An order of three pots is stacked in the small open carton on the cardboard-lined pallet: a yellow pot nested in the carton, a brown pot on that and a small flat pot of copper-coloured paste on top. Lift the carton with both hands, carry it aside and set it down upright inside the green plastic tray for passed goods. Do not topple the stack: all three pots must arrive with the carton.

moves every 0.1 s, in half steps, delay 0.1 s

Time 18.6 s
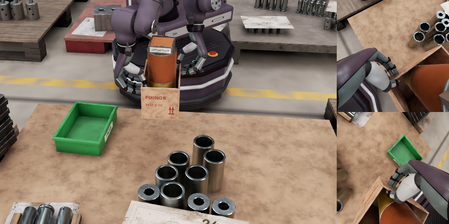C535 R479678539560580503420559508008t516530639i521553640m504554640r488551635l473552621e507558596 L514677571440577478420444522008t515473639i521450640m504449640r487452636l472452621e587580646

R375494516500508494500 L380494507501506508500
R375496516 L380496507501506508500
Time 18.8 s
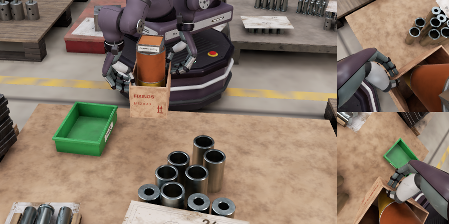C535 R472678540560580503420559508008t516530639i521553640m504554640r488551635l473552621e501557594 L507677571440577479421444523008t515473639i521450640m504449640r487452636l472452621e581580643

R377498516500506494500 L382498505501506508500
R377500514500506494500 L382500505498508506500
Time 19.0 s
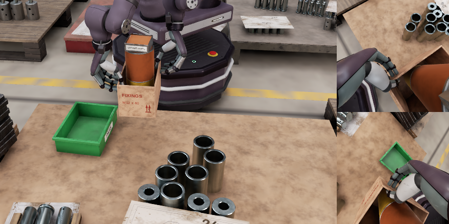C535 R459678541560580502420559510008t516530639i521553640m504554640r488551635l473552621e496558592 L495677572439577480421444524008t515473639i521450640m504449640r487452636l472452621e575581641

R377504514500506494500 L382504503
R377508512500508494500 L382508503498508506500
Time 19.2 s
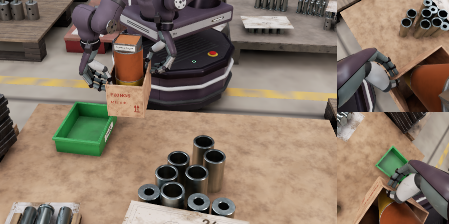C535 R449678542560580501420559511008t515530639i521553640m504554640r488551635l473552621e490559590 L486677573439577481421444525008t515473639i521450640m504449640r487452636l472452621e568582639

R377512512 L382512501
R378516510498506494500 L384516501501506508500
